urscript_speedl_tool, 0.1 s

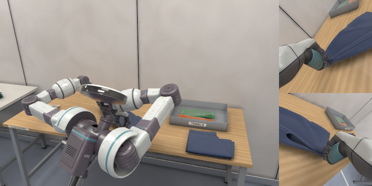R -143 931 1538, 0 100 -1, 88 0 48, 0, tips 22 50 152, 30 70 154, 6 68 153. L -361 903 1899, 1 100 0, -88 1 -47, 0, tips 23 -46 154, 31 -67 156, 6 -65 155. Base. Camera 1799, -1 40 92, 100 2 0

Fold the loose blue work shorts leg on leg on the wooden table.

speedl(in_tool([0.001, -0.023, 0.036, 0.00, 0.00, 0.00]), a=5) # right
rq_move(255) # right
set_thumb([0.000, 0.000, 0.000]) # right
set_index([0.000, 0.000, 0.000]) # right
set_middle([0.000, 0.000, 0.000]) # right
speedl(in_tool([-0.001, 0.051, 0.057, 0.00, 0.00, 0.00]), a=5) # left
rq_move(255) # left
set_thumb([0.000, 0.000, 0.000]) # left
set_index([0.000, 0.000, 0.000]) # left
set_middle([0.000, 0.000, 0.000]) # left
set_base([0.000, 0.000, 0.00])
